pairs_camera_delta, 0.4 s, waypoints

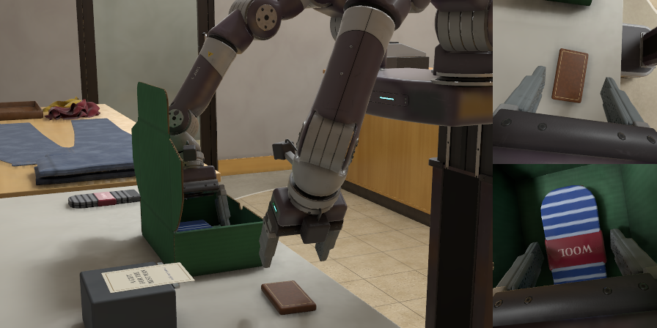R -88 129 1216, 20 94 -27, -93 9 -35, 94. L 71 131 951, -13 71 69, 96 -7 26, 78. Base. Camera 1204, -1 -98 -20

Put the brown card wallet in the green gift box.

R: position x=-1 y=-78 z=+5 rotation rx=+0.1 ry=+0.0 rz=+0.0 | L: position x=+0 y=+0 z=+0 rotation rx=-0.1 ry=+0.0 rz=+0.0 | base forward=+0 left=+0 turn_left=+0.0
